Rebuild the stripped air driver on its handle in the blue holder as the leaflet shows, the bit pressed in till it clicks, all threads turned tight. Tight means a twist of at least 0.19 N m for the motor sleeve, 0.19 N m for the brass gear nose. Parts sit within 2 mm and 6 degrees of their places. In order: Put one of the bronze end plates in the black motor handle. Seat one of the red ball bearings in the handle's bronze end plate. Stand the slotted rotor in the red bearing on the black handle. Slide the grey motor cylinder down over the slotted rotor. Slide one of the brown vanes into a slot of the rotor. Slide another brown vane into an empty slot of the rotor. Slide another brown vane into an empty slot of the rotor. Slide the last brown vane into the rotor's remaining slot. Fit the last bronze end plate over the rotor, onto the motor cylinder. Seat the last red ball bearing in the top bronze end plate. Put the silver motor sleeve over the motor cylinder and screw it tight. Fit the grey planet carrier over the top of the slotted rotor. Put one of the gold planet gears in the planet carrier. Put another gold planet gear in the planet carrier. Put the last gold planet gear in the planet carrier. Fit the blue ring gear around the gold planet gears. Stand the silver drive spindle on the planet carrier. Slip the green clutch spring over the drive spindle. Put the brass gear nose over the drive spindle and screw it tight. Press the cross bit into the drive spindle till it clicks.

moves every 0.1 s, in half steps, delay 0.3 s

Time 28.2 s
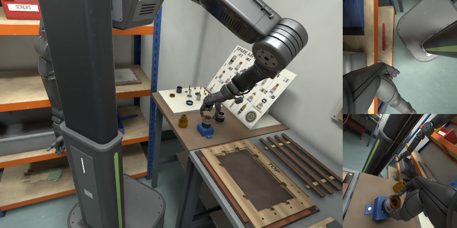C533 R552621437499600501402499522021t513516605i513563605m505536560r492533552l482533547e569529380 L381686435465558427488419442080t513510603i518411604m503410605r489410602l476412586e395568450

R498482499l500500501
R498478499l500500501
R497482501l501500501
hold
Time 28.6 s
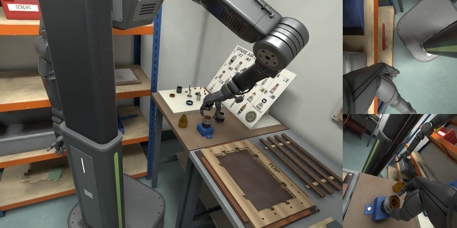C533 R552619437499600500402499522022t513516605i513563605m505537562r492534555l482533548e569528380 L381686435465558427488419442080t513510603i518411604m503410605r489410602l476412586e395568450

R497496501l500500501
Rl500500501
hold
hold
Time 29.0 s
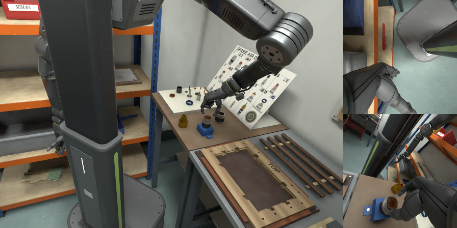C533 R552617437499600501402499522022t513516605i513563605m505537562r492533556l482533549e570526379 L381686435465558427488419442080t513510603i518411604m503410605r489410602l476412586e395568450

Rt500499500i500502500
Rt499494501i499508501
Rt499485501i499517501
Rt500478499i500521499
Rt501480497i501517497
Rt501488498
hold
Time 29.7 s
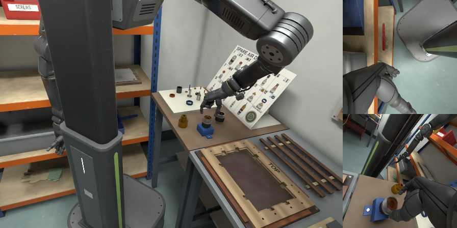C533 R552617437499600501402499522033t512509606i512572606m505537562r492533556l482533550e570526379 L381686435465558427488419442080t513510603i518411604m503410605r489410602l476412586e395568450

hold
hold
hold
R501486515500502500500t500506501i500495501
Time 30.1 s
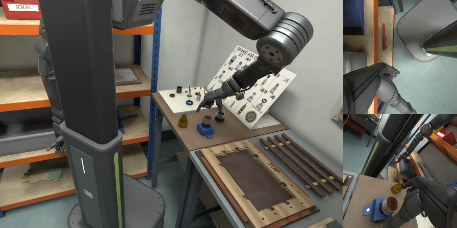C533 R552617437499600501402499522060t513490603i513589603m505537562r492533556l482533550e570526379 L381686435465558427488419442080t513510603i518411604m503410605r489410602l476412586e395568450

R504476533500504500500t500509499i500487496
R508474561500510500500t500512494i500482488
R511480583500514500500t500512488i500486488
R514490607501518498500t499511488i500490492
R516498621501522498500t500511492i501490498
R518508629501526498500t501511496i501494499
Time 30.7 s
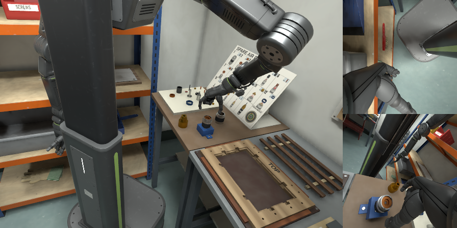C533 R552614441499600501403499524043t513500603i513574600m505537562r492533556l482533550e570526381 L381686435465558427488419442080t513510603i518411604m503410605r489410602l476412586e395568450

R518514634500530500500t501509499i501495500
R518520634500534500500t500502499i500498499
R518526634501538498500t500497500i500498500
R519532632501542498500t500499500
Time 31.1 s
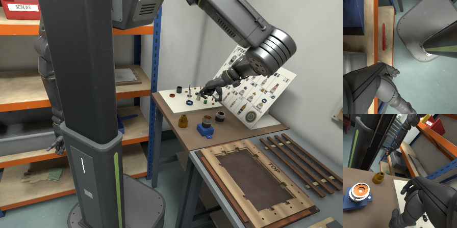C533 R555613460499600500406499535022t513514591i514562592m505537562r492533556l482533550e568537390 L381686435465558427488419442080t513510603i518411604m503410605r489410602l476412586e395568450

R518538629501544498500t500503500
R516546621501546498500
R514552609501546496500t500502499i500497499
R512556588501544496500t500504499i501494498m500500498r500501498l500500499
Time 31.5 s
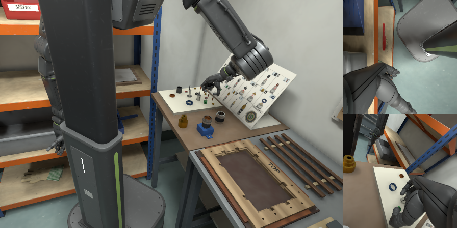C533 R558617480499600500414499551020t514516590i514559591m505537562r492533556l482533550e564548406 L381686435465558427488419442080t513510603i518411604m503410605r489410602l476412586e395568450

R508558568501540496500t501500500i500499500m500499500r500501500l500499500
R505554544501532496500t500500501i499502501m500500501
R503546524501524496500r500500501
R501530509i500502500
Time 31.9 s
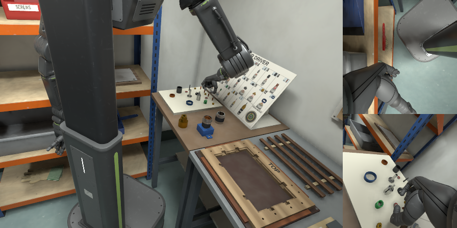C533 R561626502499600500433500574014t514520590i514556591m505537562r492534555l482533550e558554423 L381686435465558427488419442080t513510603i518411604m503410605r489410602l476412586e395568450

R502516501501508498500i500501500
hold
hold
hold
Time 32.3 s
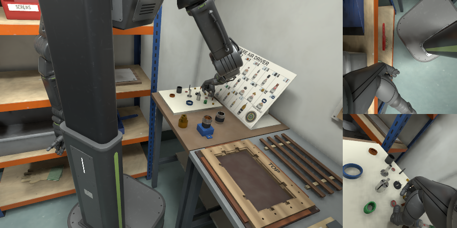C533 R562634508500600500445500583015t514520591i514558592m505537562r492534555l482532550e553557430 L381686435465558427488419442080t513510603i518411604m503410605r489410602l476412586e395568450

hold
R497508497
R497518495
R497522495502500501500
R499520497
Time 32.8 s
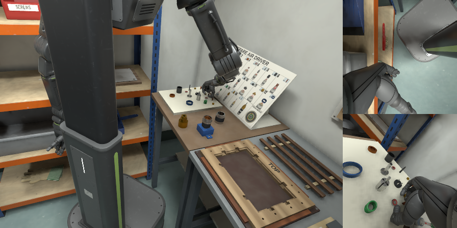C533 R563635508500600500446500584015t514520591i514559592m505537563r492534555l482532550e553557430 L381686435465558427488419442080t513510603i518411604m503410605r489410602l476412586e395568450

hold
hold
hold
hold
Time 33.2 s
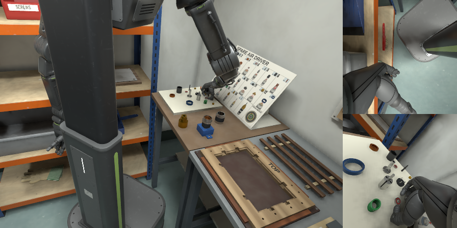C533 R562638508500600500446500584015t514520591i514559592m505537563r492534555l482532550e552558431 L381686435465558427488419442080t513510603i518411604m503410605r489410602l476412586e395568450

hold
hold
R499498497
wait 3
Rt500503500i500497500
Rt501505500i501495500
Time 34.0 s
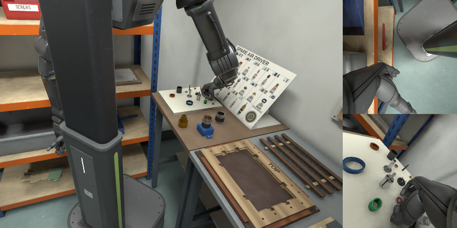C533 R562639508500600501446500584015t514520591i514559592m505537563r492534555l482532550e551558432 L381686435465558427488419442080t513510603i518411604m503410605r489410602l476412586e395568450

hold
Ri501495500
Rt500502500i500495500
Ri500495500
Rt500502500i500495500
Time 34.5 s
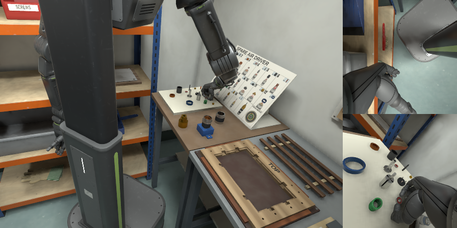C533 R562639508500600501446500584009t514524591i515555592m505537563r492534555l482532550e551558432 L381686435465558427488419442080t513510603i518411604m503410605r489410602l476412586e395568450

Rt500501500i500497500
Rt500501499i500498499m500500499r500500499l501501500
Rt501503497i501496497m500500497r500500497l501501498
hold
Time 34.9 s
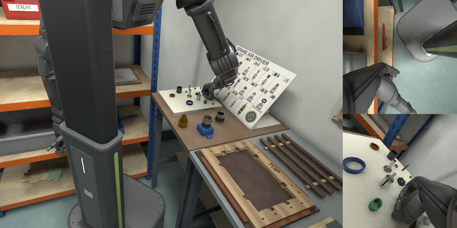C533 R562639508500600501446500584005t514526591i515550592m505537562r492534555l482532550e551558432 L381686435465558427488419442080t513510603i518411604m503410605r489410602l476412586e395568450

R498490499t501506498i501495498m500500497l500500498
R499476497500498500500t500504499i501496499m500500497r500500498l500500498
R497458489500492500500t499503499r500500498
R497446476497486501500m500500498
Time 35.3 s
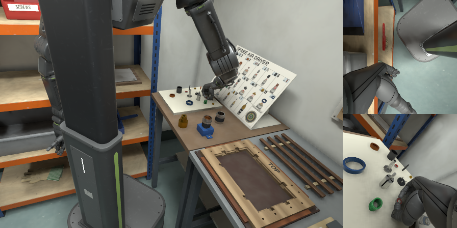C533 R562639508500600501446500584005t515525590i515550592m505537560r492534553l482533548e551558432 L381686435465558427488419442080t513510603i518411604m503410605r489410602l476412586e395568450

R491438455497478503500t500503499r500501499
R488434431494472505500t501504499i500496498l500501499
R485434407494468505500r500501499
R483440390494468506500t501505498m500500499r500500499
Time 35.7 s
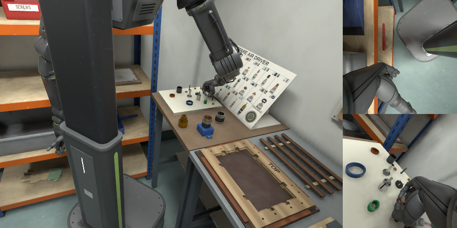C533 R562633506500600500443500582005t514525591i516549592m505537557r492534551l482533546e554557427 L381686435465558427488419442080t513510603i518411604m503410605r489410602l476412586e395568450

R480448378494468506500t501506497i501495497m500500498r500500498l500500499
R480454372494470506500l500500498
R478462369494472505500m500501498r500501498
R477470367494474505500l500501499
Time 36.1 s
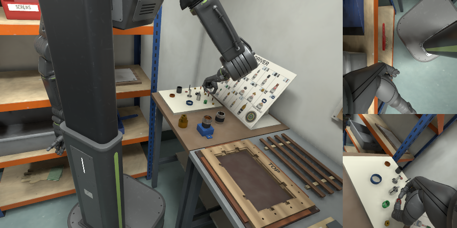C533 R560622493499600497430501572005t515525591i515549592m505537556r492535550l482534546e561553413 L381686435465558427488419442080t513510603i518411604m503410605r489410602l476412586e395568450

R478476365494476505500r500501499l500501499e525428407
R478484365494478505500
R480492370497482503500
R480504376497486503500
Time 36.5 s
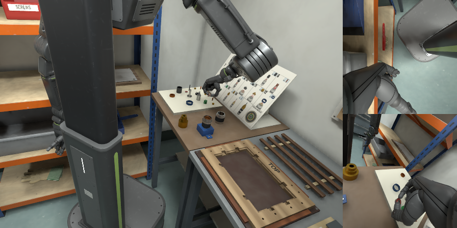C533 R557616471498600494420501559005t515525591i515549592m505538554r492536548l482534544e565544395 L381686435465558427488419442080t513510603i518411604m503410605r489410602l476412586e395568450

R483516394497488503500
R485528415
R490536444497494501500
R493538470t500505498m500500499
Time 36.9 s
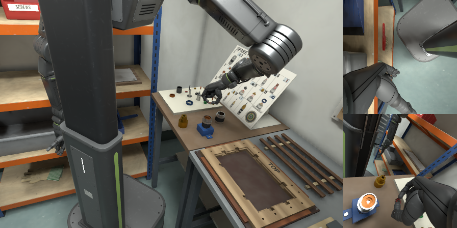C533 R553614449497600492413501550005t515525591i515549592m505538554r492536548l481535543e569531382 L381686435465558427488419442080t513510603i518411604m503410605r489410602l476412586e395568450

R497526489t500504498i501497498m500499500l501500501
R499514497498498499500m500499502r500499501l501499502
Ri500497499m500499503r500499502
R497500501t500503499l500499502
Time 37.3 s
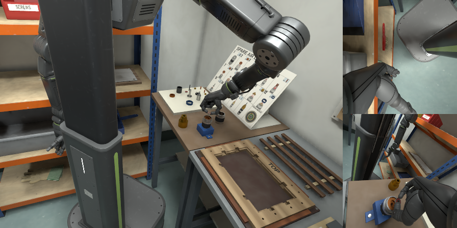C533 R551619437496600491411501547005t515525591i515549592m505538553r492536548l481535543e568528378 L381686435465558427488419442080t513510603i518411604m503410605r489410602l476412586e395568450

hold
hold
hold
hold
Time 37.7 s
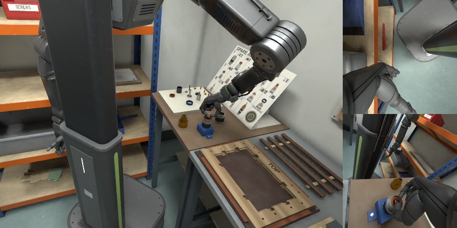C533 R551621437496599491411501546005t515525591i515549592m505537555r492535549l482534545e567530378 L381686435465558427488419442080t513510603i518411604m503410605r489410602l476412586e395568450

R499500502
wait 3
R497500501509500499500
R498502499516500495500
R496502499521500494500
R496502499523500493500
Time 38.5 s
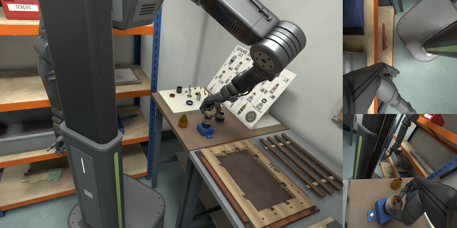C533 R551621437497599491411501546005t514525591i515549592m505537556r492535550l482534546e567530378 L381686435465558427488419442080t513510603i518411604m503410605r489410602l476412586e395568450

R496504499523500493500t500503499i500498499m500500501r500500501
R496504499523500495500i500498499
R496504499516500497500t500504501i501496501m500500506r500499506l500499504
Rt500504501i500497501m500500506
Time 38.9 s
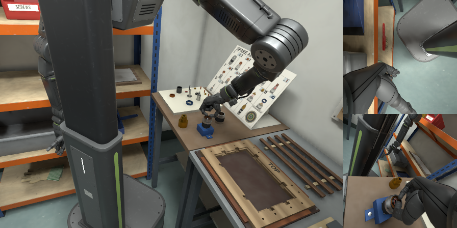C533 R551622437499600501411499546001t515528590i516547591m505537556r492535550l482534546e566528375 L381686435465558427488419442080t513510603i518411604m503410605r489410602l476412586e395568450

R498500499t500504501
Rt500504500i500499500
Rt500504500
Rt500502498i500497498r500500499
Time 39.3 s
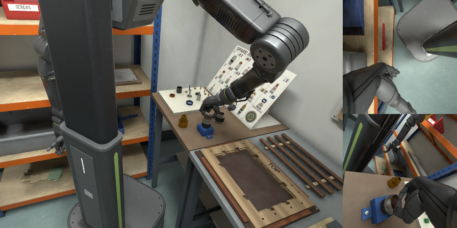C533 R551622437502599511411496545000t515531590i516543592m505536561r492534555l482533549e565528373 L381686435465558427488419442080t513510603i518411604m503410605r489410602l476412586e395568450

Rt501502498i501496498m500500498r500500498l501500499
R497496501i501497498
R497490501t500496500i500504499m500500499
R499480502t499490501i498512500m500500501r500500501l500500501
R500472500t499487501i498515500m500500502
R500472500
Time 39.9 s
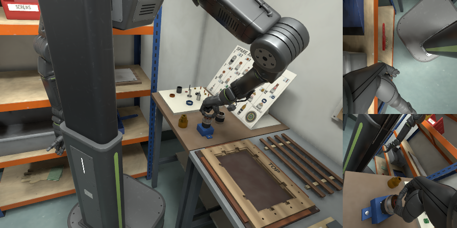C533 R551622437502599511411496545000t515534590i516543592m505537561r492534554l482533549e565528373 L381686435465558427488419442080t513510603i518411604m503410605r489410602l476412586e395568450

R498480499t500495500
hold
hold
hold
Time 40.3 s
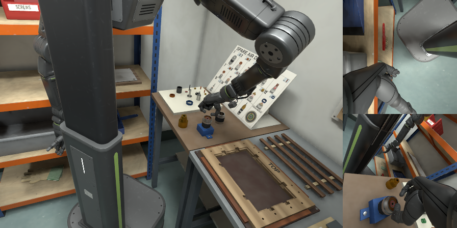C533 R551619437502599512411497546010t514523591i515555591m505536562r492534555l482533550e567524373 L381686435465558427488419442080t513510603i518411604m503410605r489410602l476412586e395568450

hold
Rt500498502i499503504
Rt500492509i498511511
Rt501481513i498521513
Rt499474510i499524508
Rt500478503i501518501
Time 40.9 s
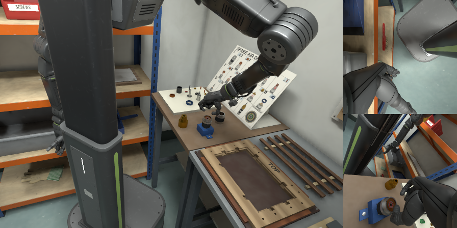C533 R551617437502599511411496545017t514519592i514561594m505536562r492534555l482533550e567522373 L381686435465558427488419442080t513510603i518411604m503410605r489410602l476412586e395568450

Rt498488499
hold
hold
R498486514500502500500t500502501i500498501
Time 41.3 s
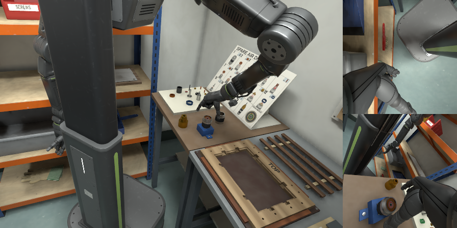C533 R551617437502599511411496545058t514492604i513588604m505537562r492534555l482533550e567522373 L381686435465558427488419442080t513510603i518411604m503410605r489410602l476412586e395568450

R498472533500504500500t500508501i499493502
R498466560498508499500t500512501i499489501
R499472584497512501500i500489501
R497478608497516501500t500507500i500490500
R499486623496520501500t500504499i500489500
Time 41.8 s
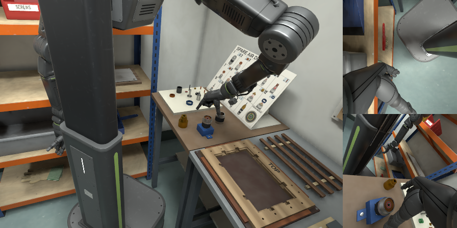C533 R551616438502599512411496546058t512491604i513588604m505536562r492534555l482533550e568522373 L381686435465558427488419442080t513510603i518411604m503410605r489410602l476412586e395568450

R498492633496522501500t500504499i500490500
R498498638496526501500t500508500i500490500
R498504640495530503500t500509500i500495500
R498510640495534503500t500508500i500496500
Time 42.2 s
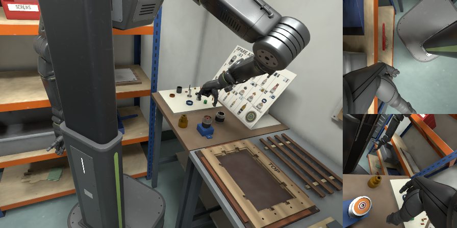C533 R551612455502600509416497554037t513504605i512572606m505536562r492534555l482533550e568530379 L381686435465558427488419442080t513510603i518411604m503410605r489410602l476412586e395568450

R498516633495536503500t500497499i500497499
R496522625495536503500t500502499i501493499m500500499r500500499l500500499
R497528608495534503500i500500499m499500500r499500500l500500501
R498534587495530503500t500505500i500502500
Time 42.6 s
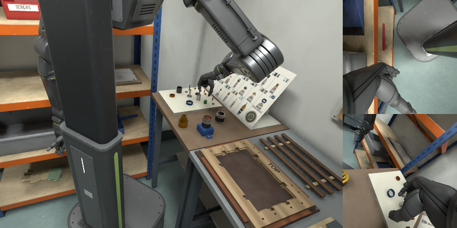C533 R551612478502600505426498567024t513513605i512563606m505536562r492534555l482533550e564545393 L381686435465558427488419442080t513510603i518411604m503410605r489410602l476412586e395568450

R498538560497526501500i500499500r500500501l500500501
R497536535498520499500t500506499i500493499m501500498r500500499l500500498
R500526515t501507499i501491499m501500497r500500497l501500498
R499514504500506500500t500500501i500503500m500500501r500500501l501500500
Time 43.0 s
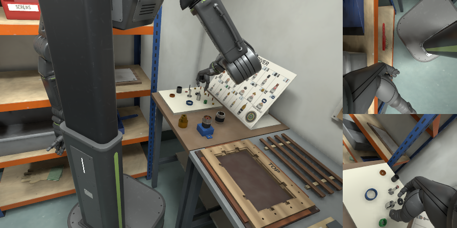C533 R551616496500600501438499579021t513514604i513560605m505536562r491534555l482533550e559554410 L381686435465558427488419442080t513510603i518411604m503410605r489410602l476412586e395568450

R500504500i499507501m500500502r500500501l500500501
Rt499497501i499507501
Rt500499500
hold
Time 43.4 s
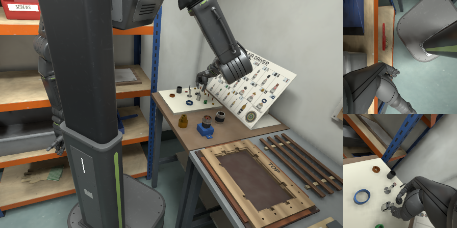C533 R550621503500600500447500585013t513520604i514555604m505536560r491534554l482533549e556556414 L381686435465558427488419442080t513510603i518411604m503410605r489410602l476412586e395568450

hold
hold
R499500497
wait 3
R499508497
R499518497
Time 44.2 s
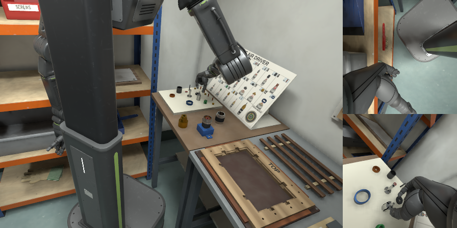C533 R550622502500600500448500585019t513517605i513562605m505536562r491534555l482533550e556556414 L381686435465558427488419442080t513510603i518411604m503410605r489410602l476412586e395568450

R499530497
R501534498501498498500
R501534498
R501532498
R498526499
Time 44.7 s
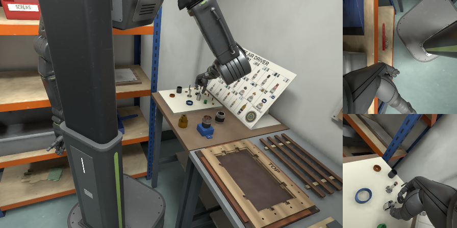C533 R550624502499600500448500585019t513517605i513562605m505536562r491534555l482533550e555557415 L381686435465558427488419442080t513510603i518411604m503410605r489410602l476412586e395568450

R498518499
R499510497
hold
hold
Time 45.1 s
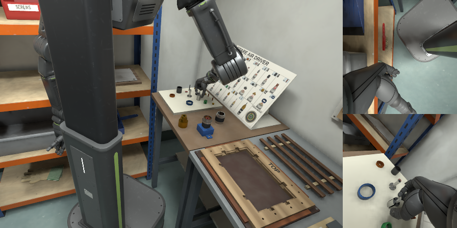C533 R551630502500600500447500585019t513517605i513562605m505536562r491534555l482533550e553559416 L381686435465558427488419442080t513510603i518411604m503410605r489410602l476412586e395568450

hold
R500500500t500504500i500498500
Rt500506500i500495500
Rt500506500
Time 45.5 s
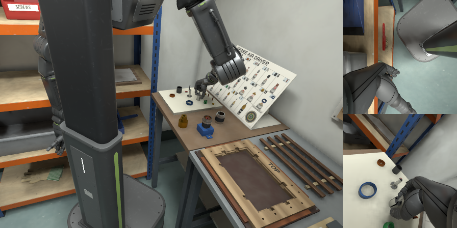C533 R551631502500600500447500585019t513517605i513562605m505536562r491534555l482533550e553559417 L381686435465558427488419442080t513510603i518411604m503410605r489410602l476412586e395568450

Rt500506500i500495500
Rt500505500i500495500
Rt500505500i500495500
Rt500503499i500498499
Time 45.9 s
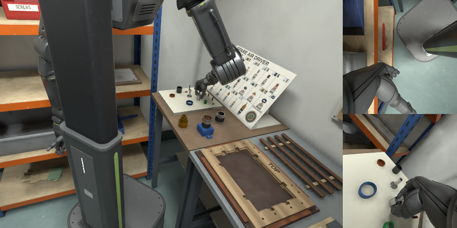C533 R551632502500600500447500585012t513522605i513558605m505536562r491534555l482533550e553559417 L381686435465558427488419442080t513510603i518411604m503410605r489410602l476412586e395568450

Rt500507498i501494498m500500499r500500499l501500499
Rt501511496i502489497m500500497r500500497l501500498
Rt501512496i502488497
R498496499t501513496i502487496m500500497l501500498
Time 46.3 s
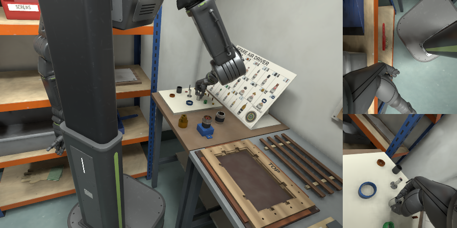C533 R551631502500600500447500585008t513525605i512556605m505536562r491534555l482533550e553559417 L381686435465558427488419442080t513510603i518411604m503410605r489410602l476412586e395568450

R498488499m500500497r500500498l501500498
R499474497i502487496r500500498
R499456489m500500497r500500498l500500498
R501442477t501513496r500500498l500500498
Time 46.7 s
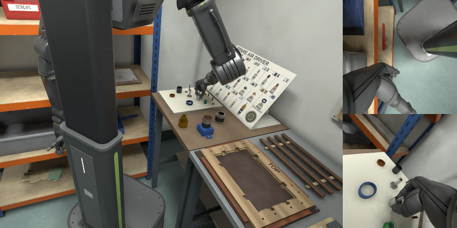C533 R551632502500600500447500585007t513526604i513555605m506537559r492534553l483533548e553559417 L381686435465558427488419442080t513510603i518411604m503410605r489410602l476412586e395568450

R501432452m500500497r500500498
R500430427r500501498l500501498
R500434399
R500442380t502513496m500501499
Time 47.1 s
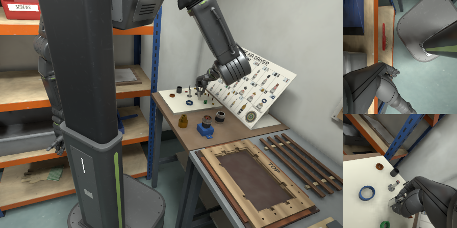C533 R551625501501600500447500585007t513526604i513555605m506537556r492534550l482533545e555557413 L381686435465558427488419442080t513510603i518411604m503410605r489410602l476412586e395568450

R500452368497500501500
R500460361m500501499r500501499l500501499
R500470360
R500476361497498503500
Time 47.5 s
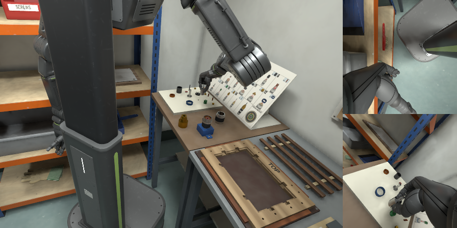C533 R551613483501600501447500585007t513526604i513555605m506537553r492534548l482534543e561549397 L381686435465558427488419442080t513510603i518411604m503410605r489410602l476412586e395568450

R501486364
R501494370
R501504385
R501514404496500501500
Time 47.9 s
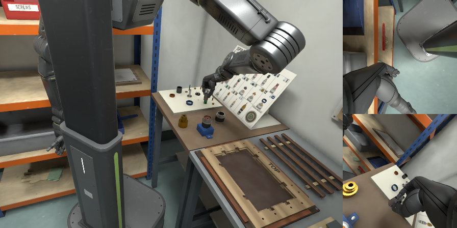C533 R551608460500600500447500585007t513526604i513555605m506538553r492535547l482535543e567531379 L381686435465558427488419442080t513510603i518411604m503410605r489410602l476412586e395568450

R500526433
R500532460
R500524481
hold
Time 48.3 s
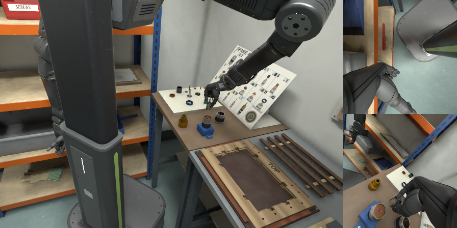C533 R552609441500600499447501585007t513526604i513555605m506538553r492535547l482535543e574510376 L381686435465558427488419442080t513510603i518411604m503410605r489410602l476412586e395568450

hold
hold
hold
hold
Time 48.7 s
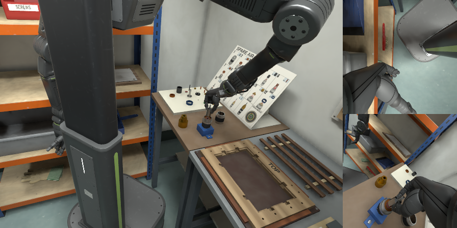C533 R552613437499600498447501585007t513526604i513555605m506538553r492535547l482535543e572511374 L381686435465558427488419442080t513510603i518411604m503410605r489410602l476412586e395568450

hold
R499498502
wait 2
R499504502502504501500
R497506501504506499500
R498508499506508500500
R498508499506508500500
R500508500
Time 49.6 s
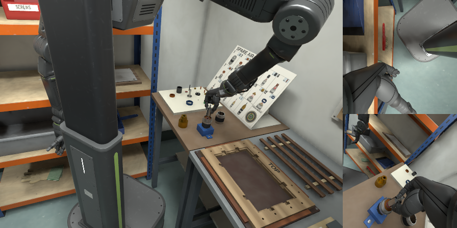C533 R552613437500600498447502585007t513526604i513555605m506538553r492535547l482535543e572511374 L381686435465558427488419442080t513510603i518411604m503410605r489410602l476412586e395568450

R500508500
R499508502
R497508501t503513496i501487496r499501499
R497506501
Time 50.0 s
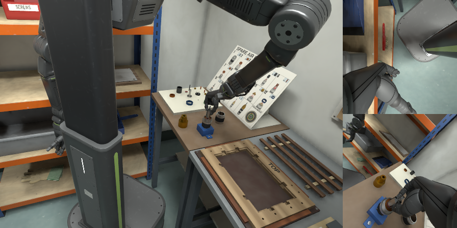C533 R552615437499600501451498587007t513526604i513555605m506538553r492535547l482535543e570514371 L381686435465558427488419442080t513510603i518411604m503410605r489410602l476412586e395568450

R498506499
hold
hold
R499500502
